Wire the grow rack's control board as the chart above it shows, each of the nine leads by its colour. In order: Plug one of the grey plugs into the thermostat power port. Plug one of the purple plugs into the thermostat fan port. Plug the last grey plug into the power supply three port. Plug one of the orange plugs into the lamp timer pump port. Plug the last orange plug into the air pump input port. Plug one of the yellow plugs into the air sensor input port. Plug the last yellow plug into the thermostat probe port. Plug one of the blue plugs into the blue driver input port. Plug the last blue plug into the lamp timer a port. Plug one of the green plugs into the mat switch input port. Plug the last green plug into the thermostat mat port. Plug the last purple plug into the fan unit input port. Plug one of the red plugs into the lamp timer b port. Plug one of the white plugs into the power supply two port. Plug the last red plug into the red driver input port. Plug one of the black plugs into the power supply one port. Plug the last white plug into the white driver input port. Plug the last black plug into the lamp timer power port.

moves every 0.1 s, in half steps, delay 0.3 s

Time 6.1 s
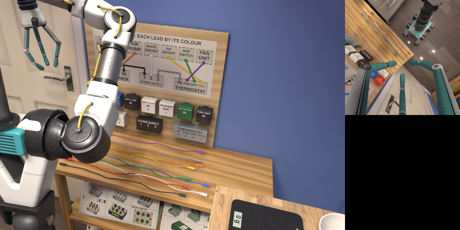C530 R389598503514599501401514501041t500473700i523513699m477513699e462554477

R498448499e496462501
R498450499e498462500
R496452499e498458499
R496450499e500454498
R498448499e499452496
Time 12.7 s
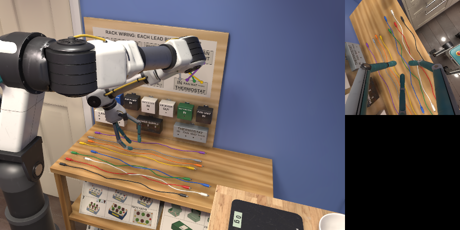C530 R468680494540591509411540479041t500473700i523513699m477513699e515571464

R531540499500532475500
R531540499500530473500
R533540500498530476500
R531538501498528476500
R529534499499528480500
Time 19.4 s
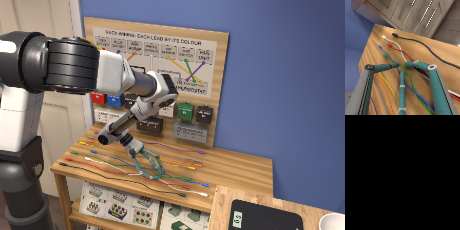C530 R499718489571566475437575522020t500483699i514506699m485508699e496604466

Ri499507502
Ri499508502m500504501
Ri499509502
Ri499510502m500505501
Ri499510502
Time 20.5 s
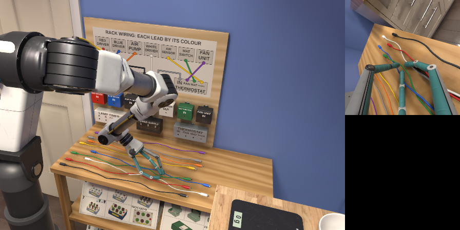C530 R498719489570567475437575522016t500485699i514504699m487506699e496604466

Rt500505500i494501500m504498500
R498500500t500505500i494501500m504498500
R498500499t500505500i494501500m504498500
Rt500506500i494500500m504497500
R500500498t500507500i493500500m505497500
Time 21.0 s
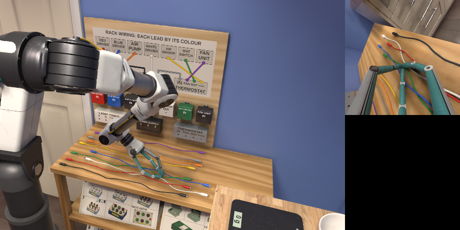C530 R499719490570567475437575522002t500493700i508501699m494504699e496604466

Rt500508499m505497500
R501498498t500507498i492499499m506496499
R501494498t500508497i492500498m506497498e503492503
R499486496t500513495i486496495m512493495
R497470497t500519492i479491490m519488490
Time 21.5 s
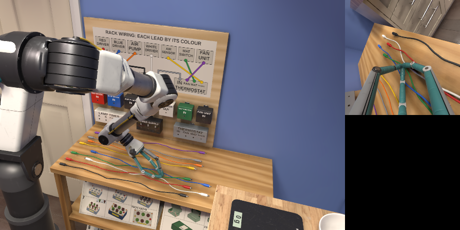C530 R499719490571567476437575522000t500495702i507500701m496503701e496604466

R493440496t500522490i474487487m524484487
R489414498i475487487
R487404499
R488414501t500500499i496499499m500496499e528450506
R492444500t500499499i497500499m499497499
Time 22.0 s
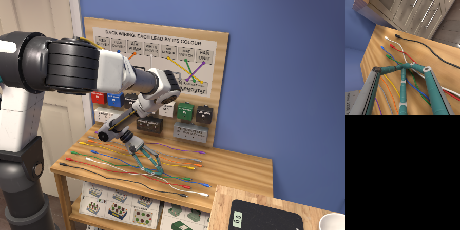C530 R498713489570567476437574522000t500497700i506502701m498505701e498601466

hold
Rt500504498i493498497m505496497
Rt500506497i491497496m507495496
Rt500506498
R501500498500498500500i492497497m506495497
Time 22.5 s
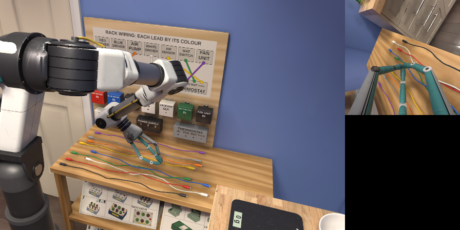C530 R497700489570567476437574522000t500495700i506502701m496504701e504592467

R511508495500496500500t500500499i497500498m501498498
R525518492500492500500t500492499i504504499m494502499
R540530488500488500500t500488500i508507500m490505500
R552538486500484500500i508506500
R559544482500482500500
R560544484500482500500t500499500m498500500e534528453
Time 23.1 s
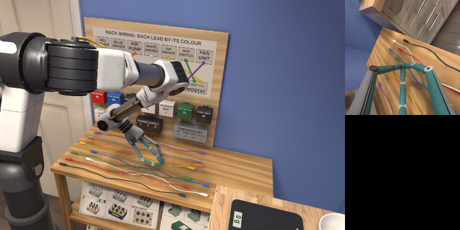C530 R500702489571567478436574520004t500491699i507504699m493505699e505592466

R554542485500484500500t500501500i500499500m500499500e534538445
R544540488500488500500e527540448
R531536491e513530466
R519532495502496500500
R509522496
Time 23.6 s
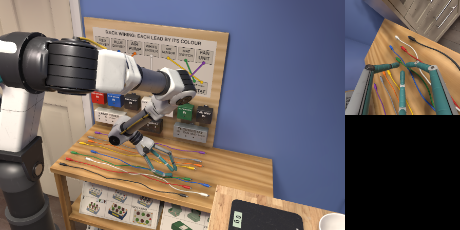C530 R513712487573567486434575511020t500484699i514509700m486508700e511597459

R503514497
hold
hold
hold
hold
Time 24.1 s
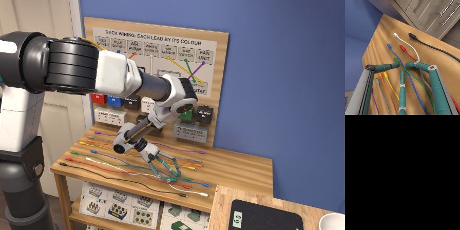C530 R517718486574567488434575510019t500484699i514508700m486508700e512602454

R500498500t500501500i499500500m501499500
R500500500t500505500i496498500m505497500
hold
R498502499t500505500i496497500m505497500
Rt500505500i496497500m505497500
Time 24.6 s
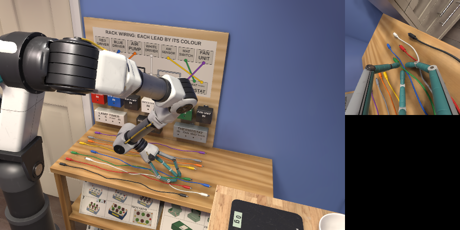C530 R517718486574567489434574510018t500485699i514508700m487508700e512602454

R498500499t500505500i496497500m505497500
Rt500505500i495498500m505497500
R498498499t500505500i495498500m505497500
Rt500505500i494497499m506497499
Rt500506500i493497499m507496499
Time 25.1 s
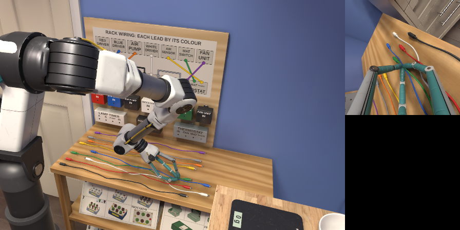C530 R517719486574567489434574510002t500493700i508504700m494503700e511603454

R500496498t500507499i493496499
R500492498i492496498
R500486498t500508497i491495496m510495496
R498478499t500514494i483490492m518490491
R495474495500504500500t500520491i476486488m525485487
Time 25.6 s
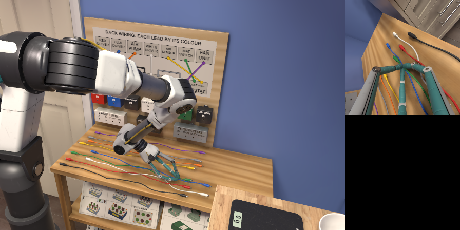C530 R517719486574567489434574510000t500495701i507503702m495503702e511603454

R494474491500510500500t500521491i475485487m527484486
R492484485500518500500i475485487
R494492485500522500500
R494498485500520500500
R493498489500514500500
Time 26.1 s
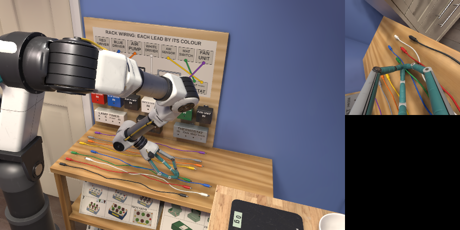C530 R516715485573567486434574512000t500498700i505504701m495503702e513601454

R494498491500508500500
hold
hold
hold
R500486500
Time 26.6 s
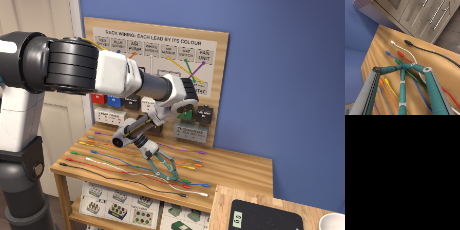C530 R515714482571567478436574520000t500498700i505504701m495503702e513602454

R500474500
R498462499
R497460495
R493466489e514480499
R494478483
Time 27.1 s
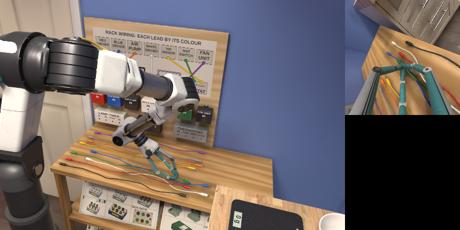C530 R516713482571567478436574520000t500498700i505504701m495503702e513601454

R491496479
R491510479
R494524485
R496532493
R498532499
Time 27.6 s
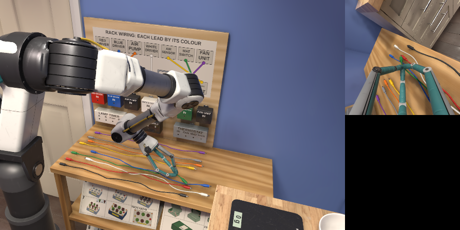C530 R515707480571567478436574520000t500498700i505504701m495503702e516597453

R499526502
R502518508
R503512514
R505506519
R505504521
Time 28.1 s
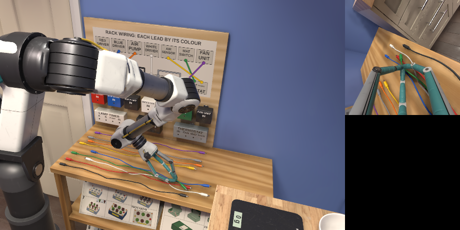C530 R514714479571567477436574520000t500498700i505504701m495503702e514601453

R503508514
R499512506
R498512499
R497508497
R497504497
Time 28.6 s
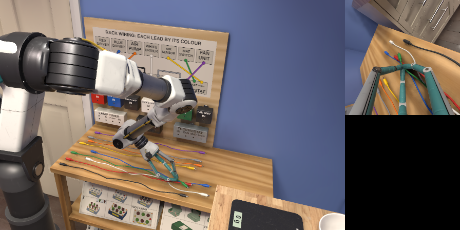C530 R516717482571567477436574520000t500498700i505504701m495503702e512603454

hold
hold
hold
R497490497
R497484495
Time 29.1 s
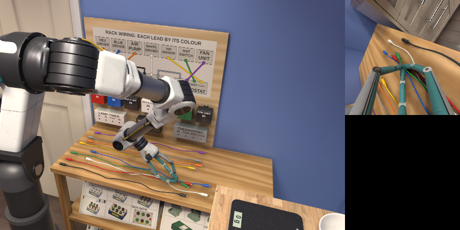C530 R515718482571567478436574520000t500498700i505503701m495503701e511604454

R495482487
R493486481
R490494476e507494496
R492500475
R493504481
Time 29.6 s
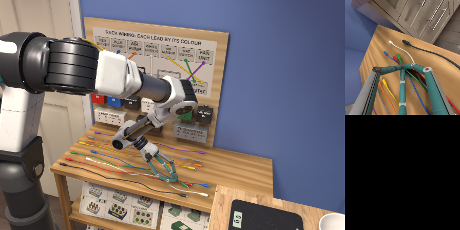C530 R515716481571567478436574520000t500498700i505504701m495503702e512603454

R495504487
hold
R497500497
hold
hold
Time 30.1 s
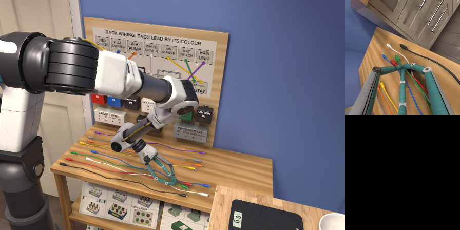C530 R514717477571567478436574520000t500498700i505504701m495503702e513603453

hold
hold
hold
Ri476485487m526485486
Rt500509495i485491492m516490491
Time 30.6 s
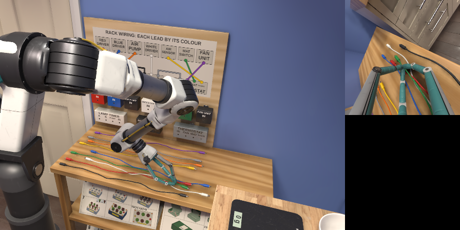C530 R514717477571567478436574520000t500498700i505504701m495503702e513603453

Rt500490498i504501496m496501496
R498496499t500477499i516509498m483509498
Rt500477500i519511499m481512499
Rt500485501i516510501m484510501
Ri506503501m494504501
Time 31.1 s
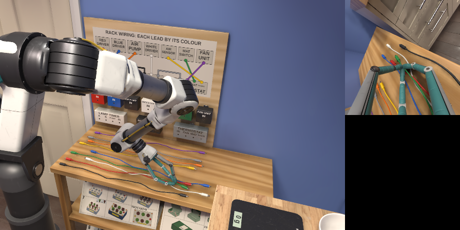C530 R514717477571567478436574520002t500493698i507503699m493503699e513603453

hold
Ri499499500m497503501
R500496500
R500492498m496504501
R500486498
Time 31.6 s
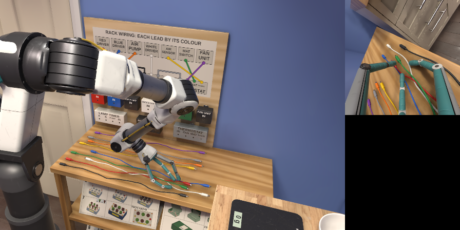C530 R514717477571567478436574520040t500473699i524514700m478512699e513603453

R498478499m497503501
R498464499m500501500
R496450501500498500500m502499500
R496440511500490500500
R495436522500482502500
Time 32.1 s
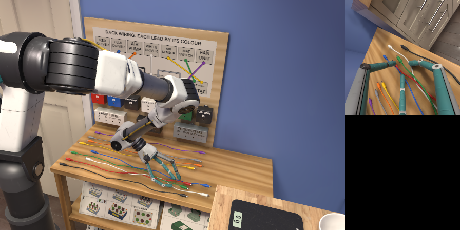C530 R514715477571567478436574520043t500473699i524513699m474515700e514602452

R493432532500474502500
R494430536500470502500
R494434534500470502500e522454499
R492444529500474502500
R495456522500480502500
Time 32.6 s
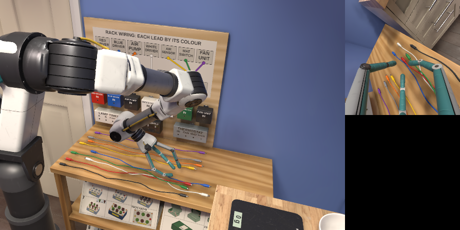C530 R513702482572568486433573513041t500473699i524513699m477514700e519595451

R495468515500486500500
hold
hold
hold
hold
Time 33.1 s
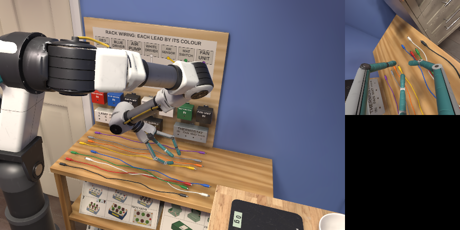C530 R513692488572570499431572501041t500473699i524513699m477514700e523587451

R496498501500500500500
R492500510500498502500
R484504528501494504500e499512496
R477508551504488507500e496524493
R469512571507484511500e493540487
R467514588509480510500e490548484
R468512602511476510500e487560478
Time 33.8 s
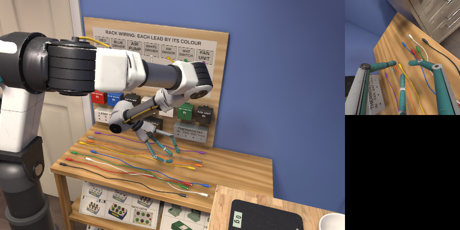C530 R511692492571570500430571500041t500473699i524513699m477514700e522587452

R476510608510474508500e484566475
R492506607510474506500e484568469
R511504598509476502500e483572463
R531502587508478498500e483572455
R549502571506480492500e480572451
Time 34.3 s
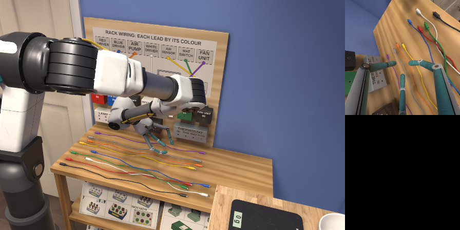C530 R505696514564575515425566492041t500473699i524513699m477514700e519599449

R567502550504484489500e482566449
R581506528499488486500e484560448
R585508511496490484500e487552452
R580510498494492485500e488544456
R570508490494494485500e489534463
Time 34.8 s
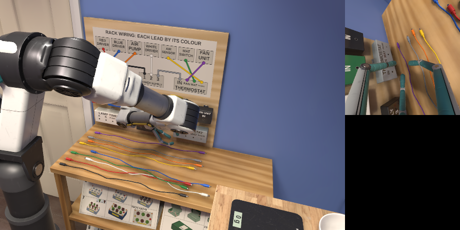C530 R514697531563573526429568484041t500473699i524513699m477514700e514614440

R553506488495496489500e491526471
R535504490496498493500e494516483
hold
hold
hold
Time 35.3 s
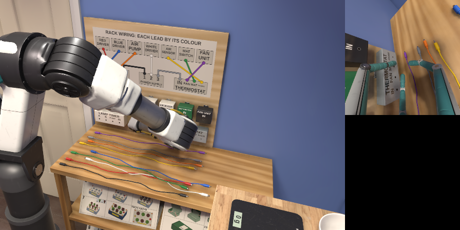C530 R530699531569568526436574477041t500473699i524513699m477514700e512623432

hold
R523526509t500505500i496498500m505497499
R546554520501502498500
R559578525t500505500m505497500
R555582524502502500500t500505500i496498500m503497500
R539570518t500505500m503497500
